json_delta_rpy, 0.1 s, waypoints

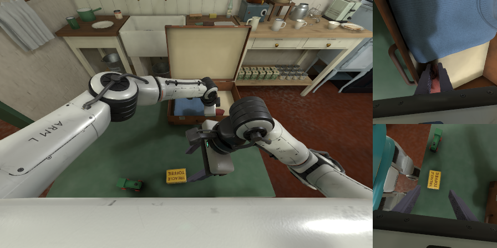R 268 -15 146, -3 38 -93, 100 8 0, 80. L 583 -143 28, 29 -26 -92, 95 -4 31, 18. Base. Head 0 55. Camera 142 0 560, 57 0 -82, 0 -100 0

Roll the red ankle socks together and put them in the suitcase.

{"right": {"position": {"x": 0.9, "y": -0.7, "z": 0.4}, "rotation": {"roll": 0.5, "pitch": 0.0, "yaw": -0.3}}, "left": {"position": {"x": 5.5, "y": 0.2, "z": 1.0}, "rotation": {"roll": -0.1, "pitch": -0.8, "yaw": -0.4}, "grip": 0.23}, "base": {"forward": 0.4, "left": 0.0, "turn_left": 0.0}, "head": {"pan": -0.1, "tilt": -0.7}}
